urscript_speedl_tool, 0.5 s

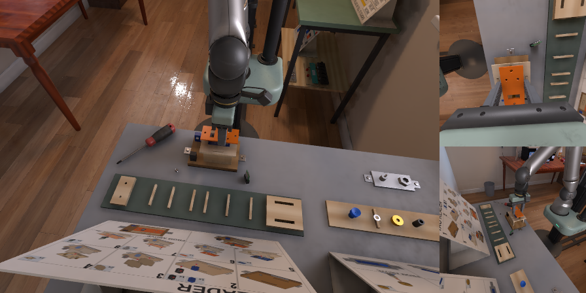R 24 490 406, 0 100 0, -13 0 -99, 47. Camera 1359, 2 80 59, 100 -3 0

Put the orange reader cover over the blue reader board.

speedl(in_tool([-0.001, -0.003, 0.018, 0.00, 0.00, 0.00]), a=5)
rq_move(170)
